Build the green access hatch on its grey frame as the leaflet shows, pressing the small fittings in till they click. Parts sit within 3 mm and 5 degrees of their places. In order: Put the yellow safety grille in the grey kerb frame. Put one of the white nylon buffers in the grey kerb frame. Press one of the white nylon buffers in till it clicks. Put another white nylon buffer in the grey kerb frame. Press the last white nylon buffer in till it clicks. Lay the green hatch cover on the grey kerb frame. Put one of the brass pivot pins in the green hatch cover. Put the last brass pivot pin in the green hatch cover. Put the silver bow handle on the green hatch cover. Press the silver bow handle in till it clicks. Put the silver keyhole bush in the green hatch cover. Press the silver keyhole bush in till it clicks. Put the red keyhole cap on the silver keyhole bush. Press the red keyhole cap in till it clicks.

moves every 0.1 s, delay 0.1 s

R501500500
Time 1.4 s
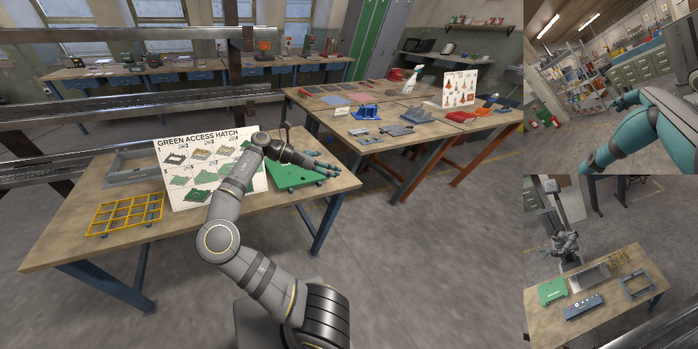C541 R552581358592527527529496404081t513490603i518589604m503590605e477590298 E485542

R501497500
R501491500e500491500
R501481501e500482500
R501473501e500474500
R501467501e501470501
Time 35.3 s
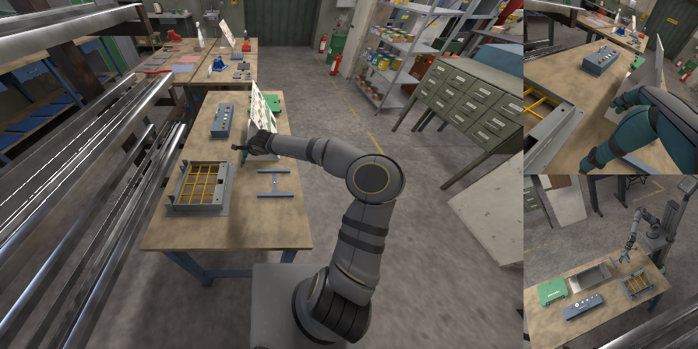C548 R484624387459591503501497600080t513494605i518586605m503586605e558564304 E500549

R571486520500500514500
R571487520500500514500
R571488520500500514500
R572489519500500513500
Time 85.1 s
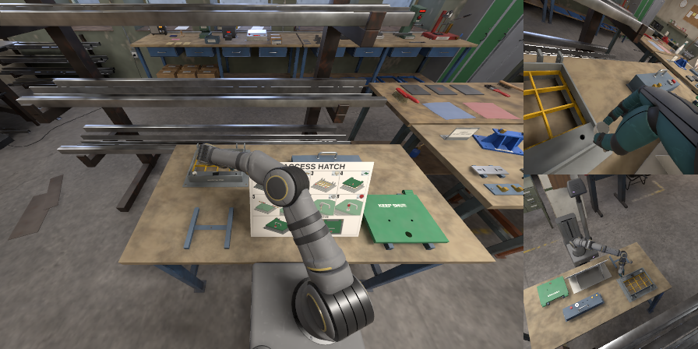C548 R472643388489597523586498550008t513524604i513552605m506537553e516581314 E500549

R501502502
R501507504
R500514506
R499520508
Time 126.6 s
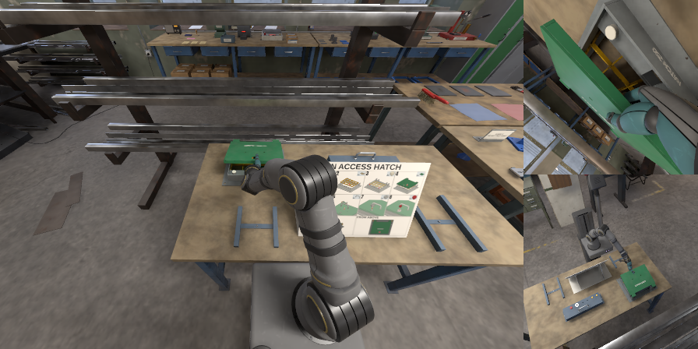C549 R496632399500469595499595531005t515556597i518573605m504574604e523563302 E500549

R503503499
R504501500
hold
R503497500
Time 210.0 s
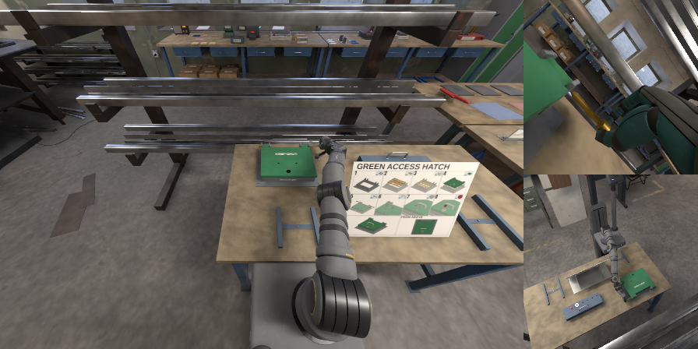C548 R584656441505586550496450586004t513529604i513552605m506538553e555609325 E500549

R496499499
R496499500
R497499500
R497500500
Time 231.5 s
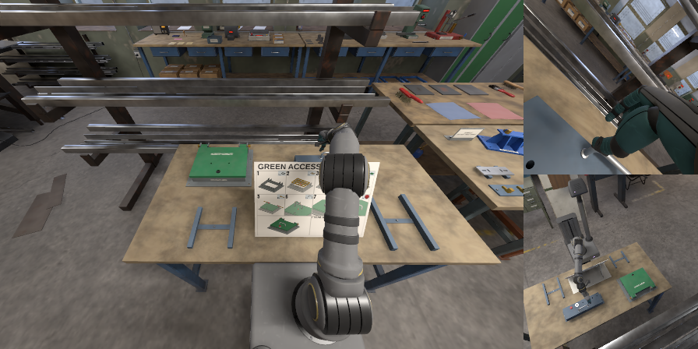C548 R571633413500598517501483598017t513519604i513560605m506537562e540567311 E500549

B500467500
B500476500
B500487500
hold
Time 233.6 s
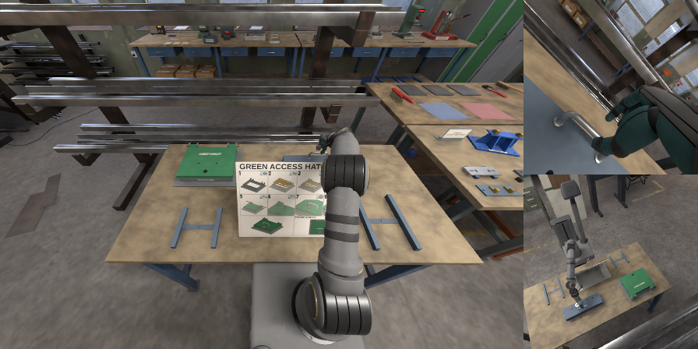C548 R574639414501599517501483599017t513519604i513560605m506537562e546570312 E500549

R500517503
R500515502
R500511502
R501509502
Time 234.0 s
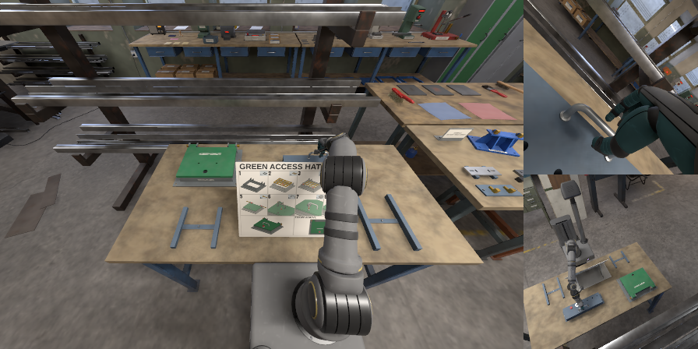C548 R574645415501598517501483598017t513519604i513560605m506537562e546573314 E500549

hold
hold
R500500500
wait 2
Rt500505500i500495500
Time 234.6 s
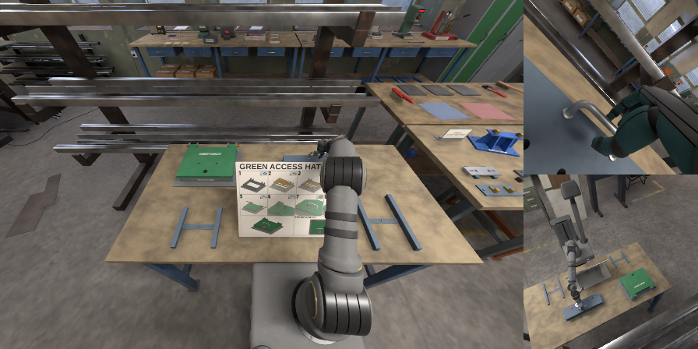C548 R574647415501598517501483598017t513519604i513560605m506537562e547574315 E500549

hold
Ri500495500
Rt500504500i500495500
Rt500504500i500495500
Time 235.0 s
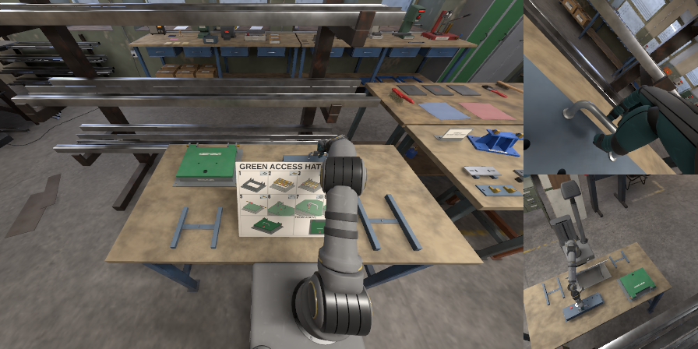C548 R574647415501598517501483598010t513523604i513555605m506537562e547574315 E500549

Ri500495500
Rt500504500i501495500
Rt500504500i501495500
Rt500504500i501494500
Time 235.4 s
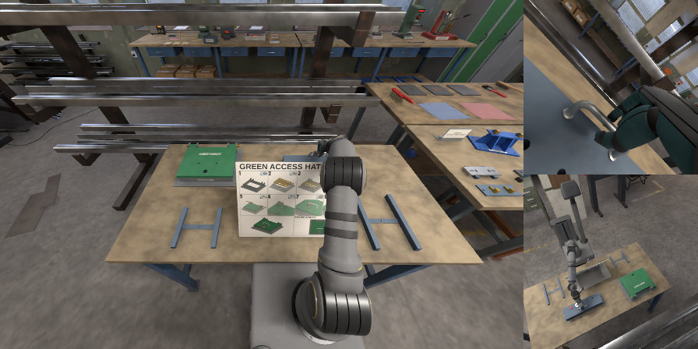C548 R574647415501598517501483598003t513527604i513549606m506537563e547574315 E500549

Rt500504500i501494500
Rt500504500
Rt500504500i500496499
Rt500505500i500498499
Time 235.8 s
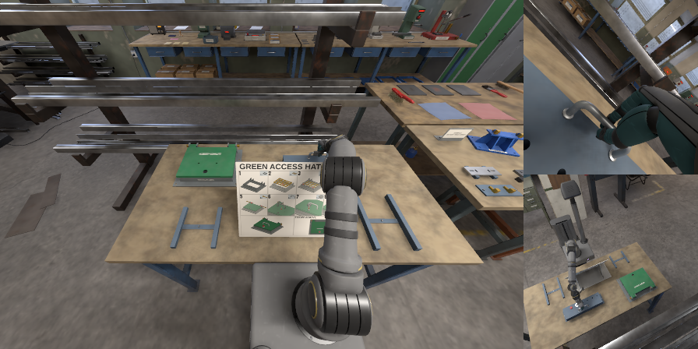C548 R574647415501598517501483598000t513532605i514544606m506537563e547574315 E500549

Rt500504499i500494498
Rt501509496i502489496m500500498
Rt501514493i503483492m500500497
Rt501515493i503483492
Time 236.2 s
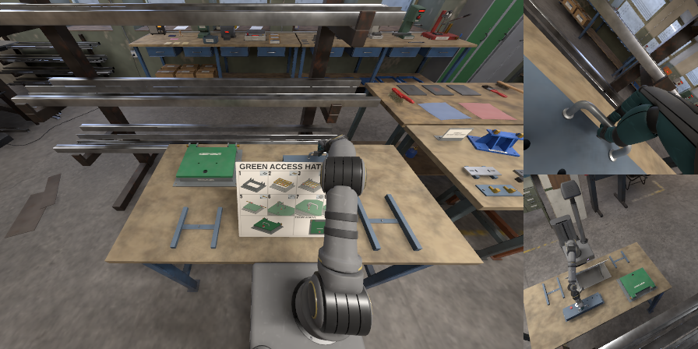C548 R574647415501599517501483598000t513533604i514542605m506537562e547574315 E500549

Rt501516494m500500497
Rt502515494m500500497
R501498500
R501496500m500500497
R500493500
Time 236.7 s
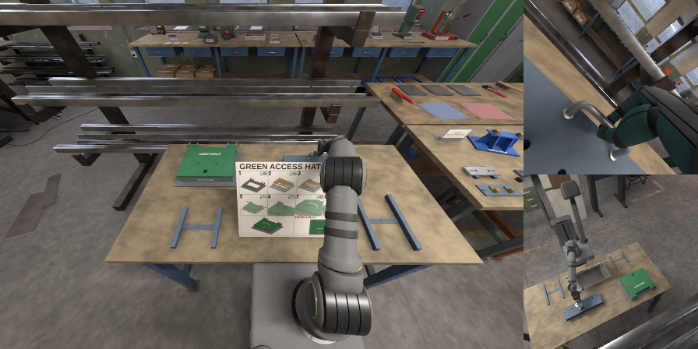C548 R574647415501599517501483598000t513533604i515540604m506537558e547574315 E500549

R500491500m500500497
R500487499
R500485499m500500498
R500484500m500501498
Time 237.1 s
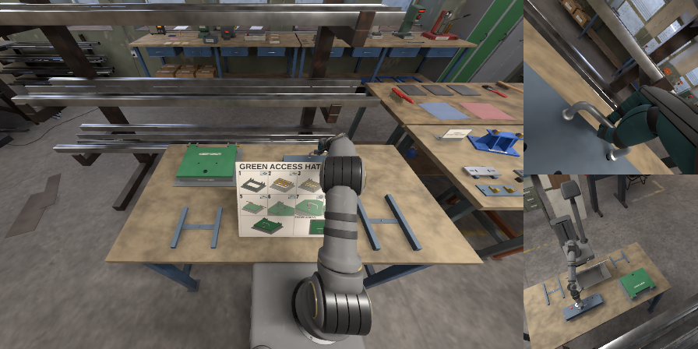C548 R574644415501598517501483598000t513533604i515540604m506537555e546573315 E500549

R500486500
R500490500
hold
hold
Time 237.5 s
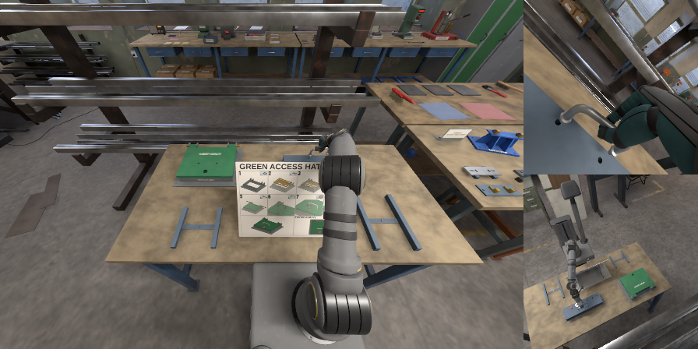C548 R574640415501598517501483598000t512533604i515540604m506538553e545572314 E500549

hold
hold
B500502500
B500509500
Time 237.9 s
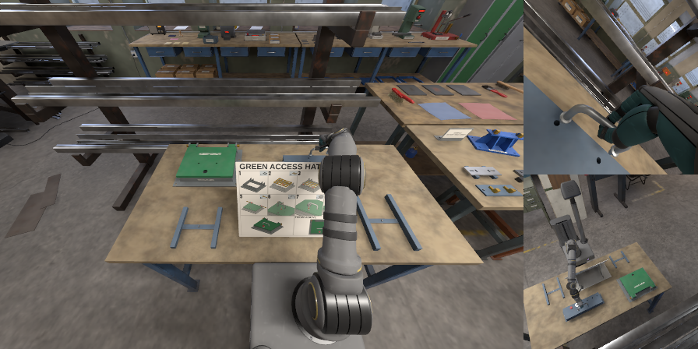C548 R574639415501598517501483598000t512533604i515540604m506538553e545572314 E500549

B500519500
B500529500
B500538499
B500546499
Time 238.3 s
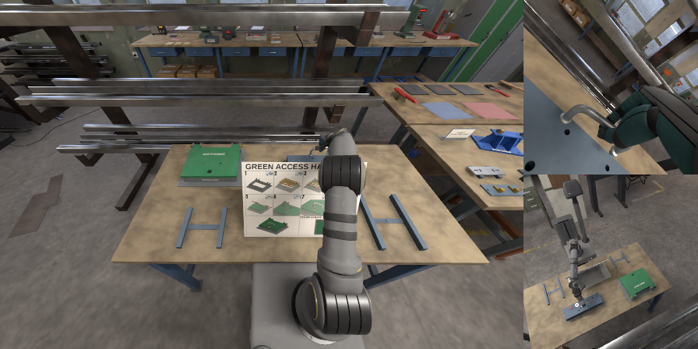C548 R573639415501598517501483598000t512533604i515540604m506538553e544572314 E500549

B500553499
B500559499
B500564499
B500567499
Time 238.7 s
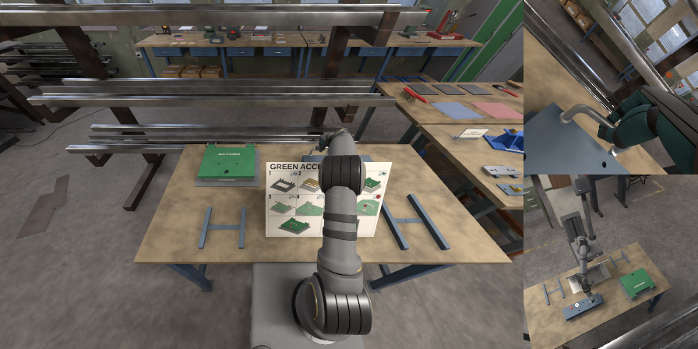C548 R573639415501598517501483598000t512533604i515540604m506538553e545572314 E500549

B500568499
B500569499
R501499500 B500568499
B500564499
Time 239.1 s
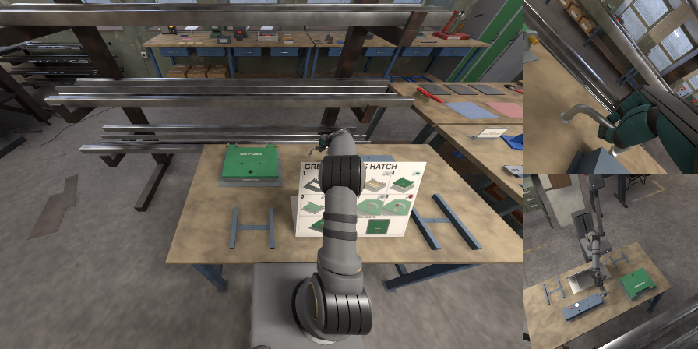C548 R574639415501598517501483598000t512533604i515540604m506538553e545572314 E500549

B500559499
B500554499
B500547500
B500539500
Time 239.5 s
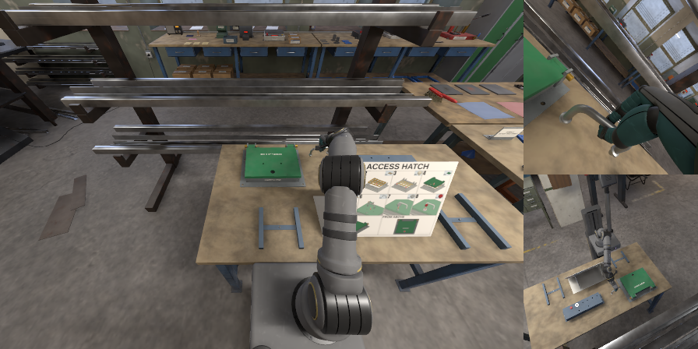C548 R574639415501598517501483598000t512533604i515540604m506538553e545572314 E500549

B500530499
B500521499
B500511500
hold
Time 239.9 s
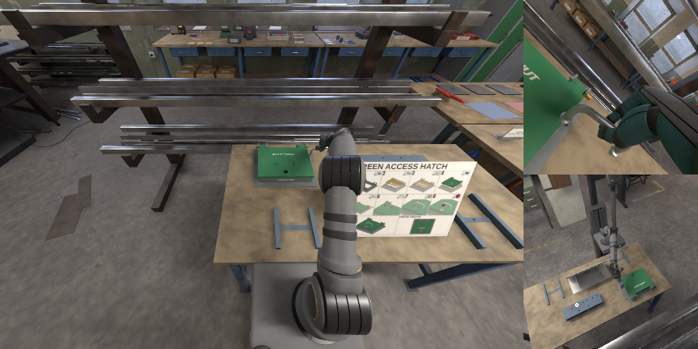C548 R574639415501598517501483598000t512533604i515540604m506538553e546572314 E500549

hold
hold
hold
R489499497
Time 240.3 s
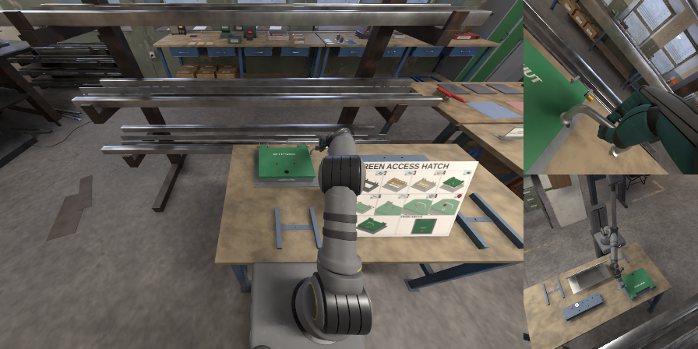C548 R574639415501598517501483598000t512533604i515540604m506538553e545572314 E500549

R477499495500501500500
R461499492
R449499489500502500500
R443499487500502501500
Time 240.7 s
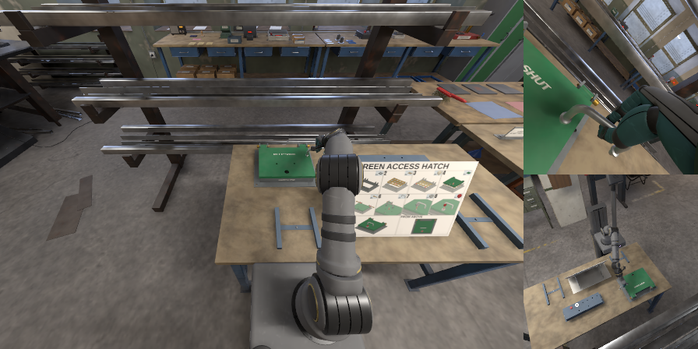C548 R567639414501598517502483598000t512533604i515540604m506538553e542569312 E500549

R440500486500502501500
R439501486500502501500
R441503487500502500500
R449506489
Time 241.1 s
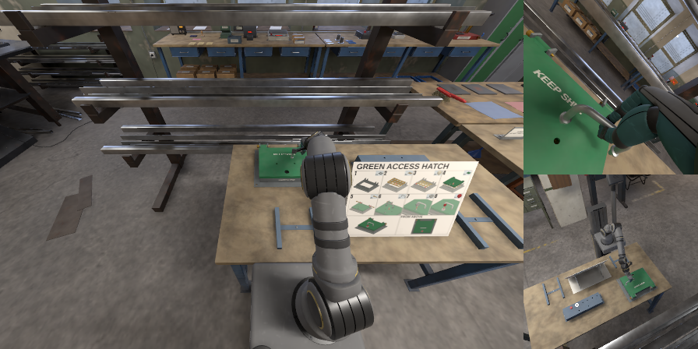C548 R548639410501598518504482598000t512533604i515540604m506538553e531564307 E500549

R460507491499501500500
R476506494
R488503497
hold
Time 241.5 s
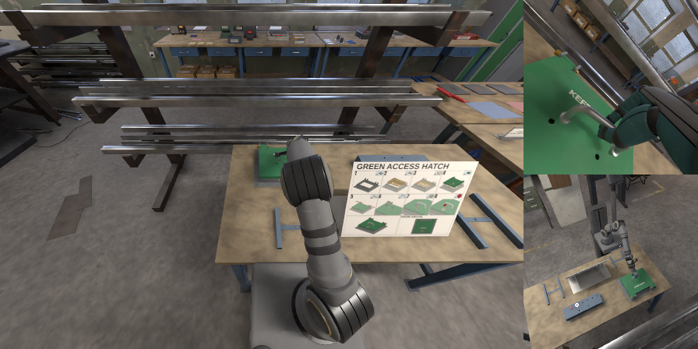C548 R533641407501599517506483598000t512533604i515540604m506538553e522564304 E500549

hold
hold
hold
R501501500500502501500
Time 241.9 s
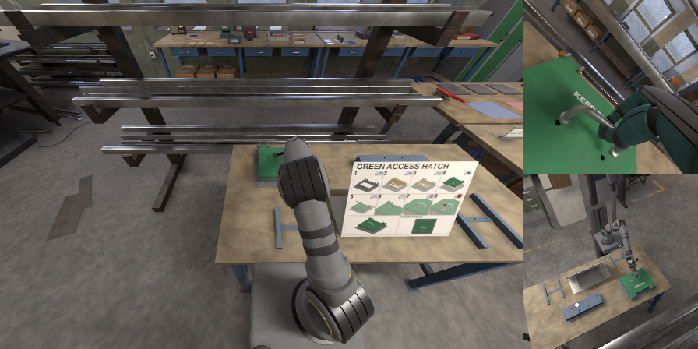C548 R532642406501599517506483598000t512533604i515540604m506538553e521564304 E500549

R501502500499503501500
R501503501498505502500
R500504501497506502500
R501504501497506502500
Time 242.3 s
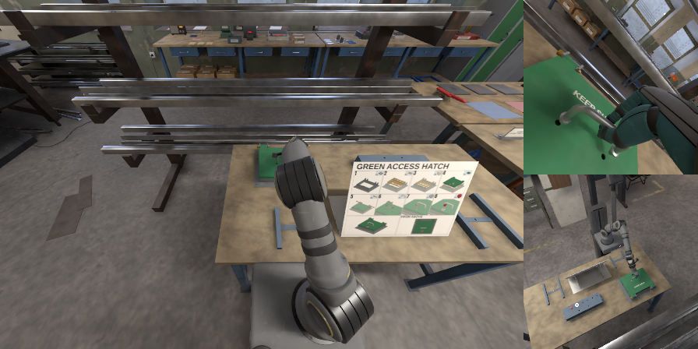C548 R532643406501599516509484598000t512533604i515540604m506538553e520565304 E500549

R500502501498505501500
hold
hold
hold
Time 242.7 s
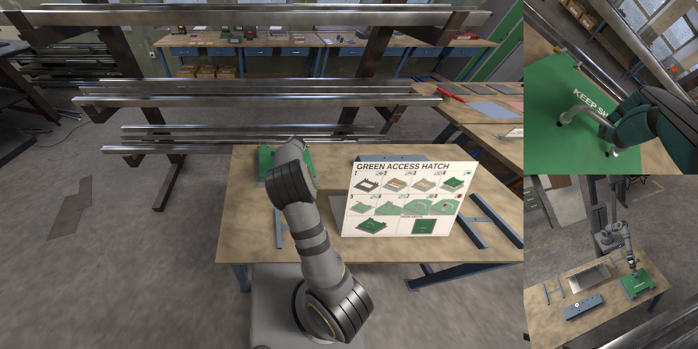C548 R532644407500599513515487598000t512533604i515540604m506538553e516568305 E500549

R501500500
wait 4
R501500500
hold
hold
hold
R501500499499500500500
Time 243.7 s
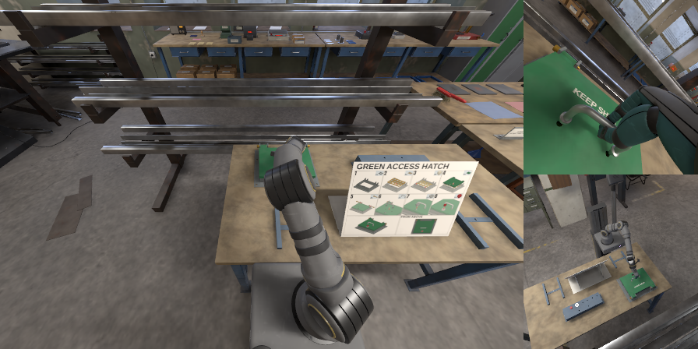C548 R532644407500599513515487598000t512533604i515540604m506538553e515569305 E500549

hold
R500501499
R500502500
R500503500
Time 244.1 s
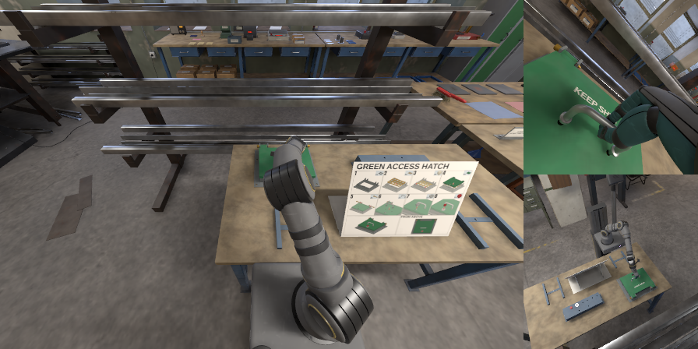C548 R532644406500599512515488598000t512533604i515540604m506538553e515569305 E500549

R501504500
R501503500
R501503500e505499502
Re505498501
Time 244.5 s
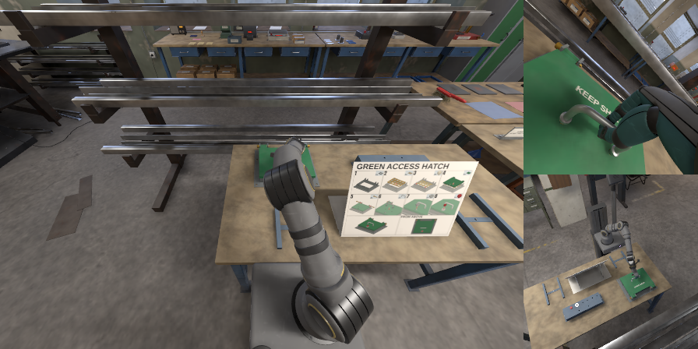C548 R532646406500599512515488598000t512533604i515540604m506538553e515569305 E500549

hold
hold
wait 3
R501500500
R501501500
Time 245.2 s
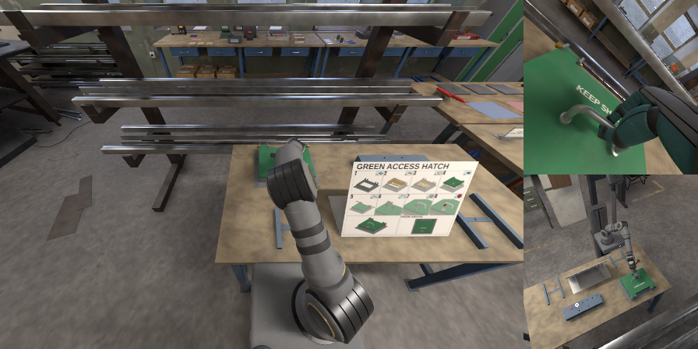C548 R532646406500599512515488598000t512533604i515540604m506538553e517569306 E500549

R501502500
R501502500
hold
R501501499
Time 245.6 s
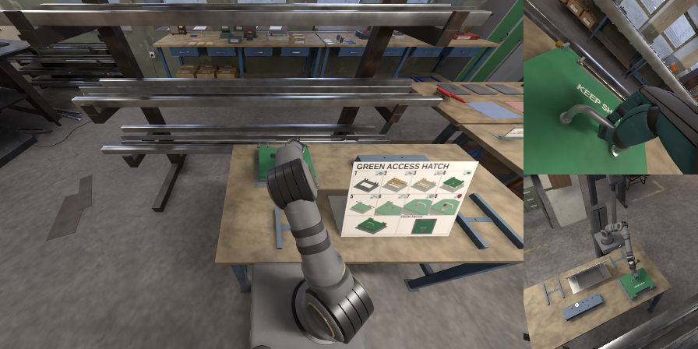C548 R532647406500599512515488598000t512533604i515540604m506538553e517569306 E500549

hold
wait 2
Rt501508497i501493497
Rt500499500i500499500
Ri500501500
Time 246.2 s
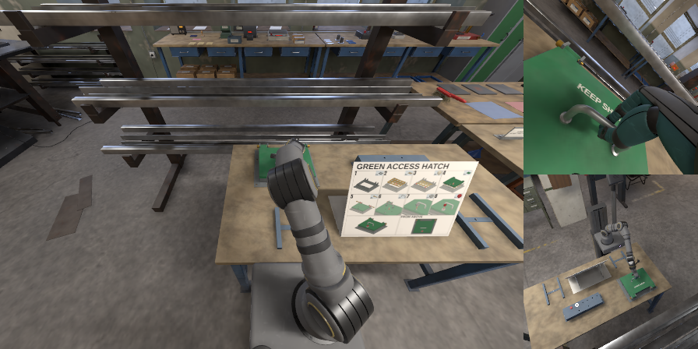C548 R532647406500599512515488598000t512533604i515541605m506538553e517569306 E500549

Rt500498500i500501500
R500500500t500498500i500501499
Rt501498500i500502499
Rt501491500i499514499m500499504
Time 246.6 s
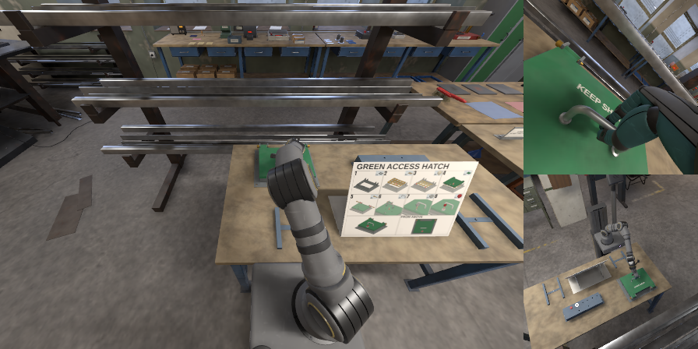C548 R532647406500599512515488598000t512530604i515542605m506538553e517569306 E500549

Rt501490500i498521498m500500505
Rt500493500i498515499m500500505
Ri498506500m500500505
Ri499499501m500500504
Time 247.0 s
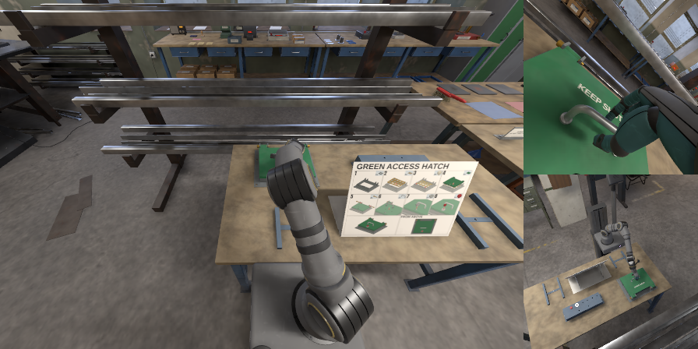C548 R532647406500599512515488598014t513522604i513559604m506537557e517569306 E500549

Rm500499504
R501498500i500499501
R501496499
R501492499
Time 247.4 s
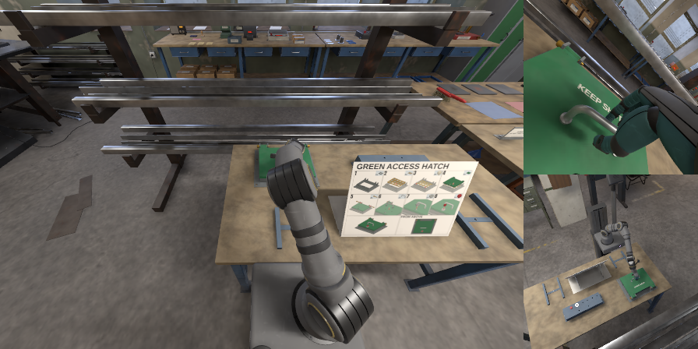C548 R532647406500599512515488598013t512521604i513558605m506536562e517569306 E500549

R501489499
R501487499499499500500
R501486498
R501488499497496500500
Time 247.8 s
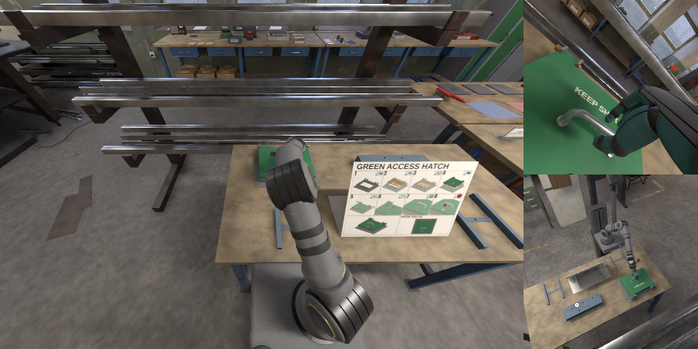C548 R532644406500599512515488598013t512521604i513558605m506536562e516568305 E500549

R501490500493491499500
R500493501491488499500
R501495501491489499500
R501496501493492500500
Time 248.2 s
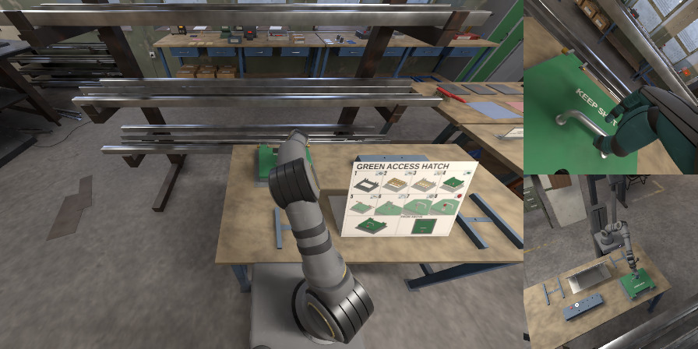C548 R532641406500600505505495600013t512521604i513558605m506536562e517568305 E500549

R501498500496495500500
R501499500
hold
hold
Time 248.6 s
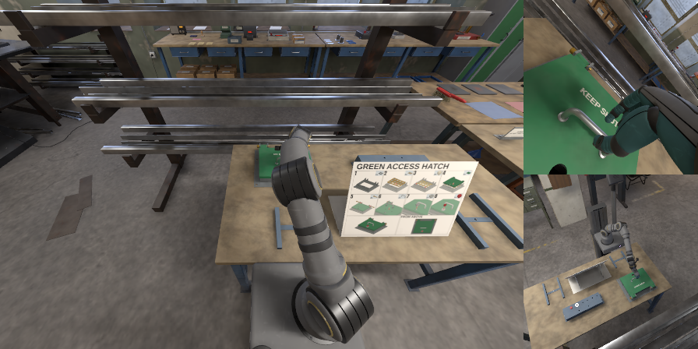C548 R532640406500600500500500600013t512521604i513558605m506536562e519569307 E500549

hold
Rt500504500i500495500
hold
Ri500495500
Rt500503500i500494500
Rt500503500i500495500
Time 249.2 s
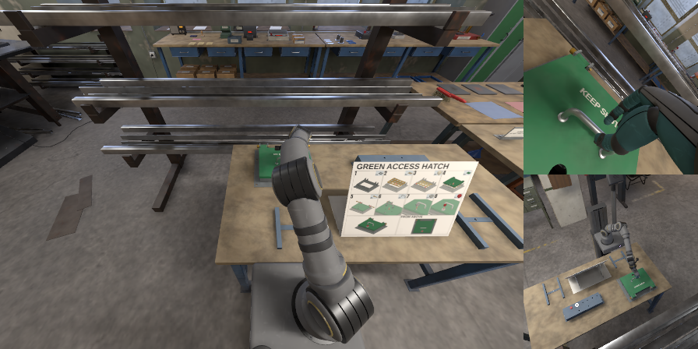C548 R532640406500600500500500600008t512525604i513553605m506536562e519569307 E500549

Rt500503500i501494500
Rt500503501i501494500
Rt500503501i501494500
Rt500504500i501495499
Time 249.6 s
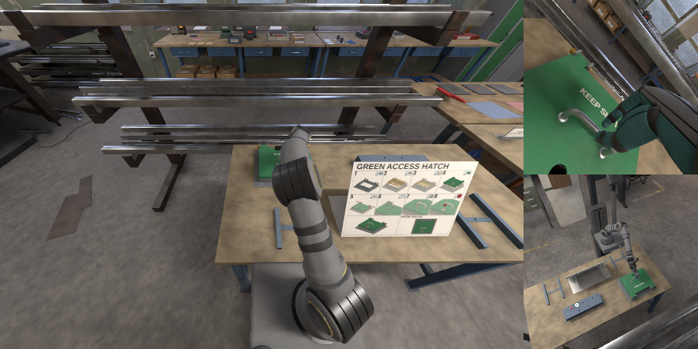C548 R532640406500600500500500600002t513528604i513547606m506536562e519569307 E500549

Rt500506500
Rt500506499
R501501500t500506500
R501503500t500505498i500497499
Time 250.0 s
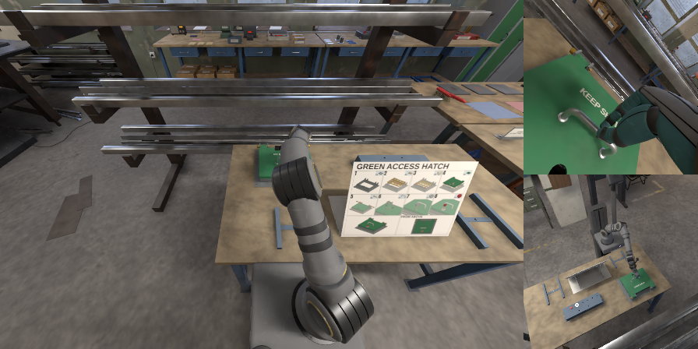C548 R532640406500600500500500600000t513532605i514543605m506536562e519569307 E500549

R501505500t501506498i501494498m500500497
R500506500t501504498i501495499
R500507500
R500508500t501509497i501490497m500500498
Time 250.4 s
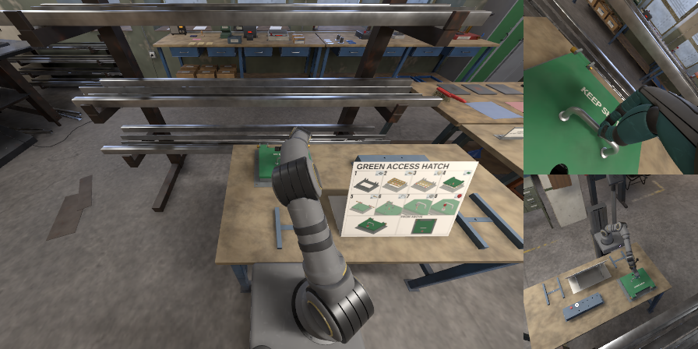C548 R532641406500600500500500600000t513534604i514543605m506536560e519569307 E500549

R501510500t503521490i504479489m500500498
R501512500t504531482i506469480m500500497
R501514499t505532482i507470480
R501515499t505527486i506474484m500500497
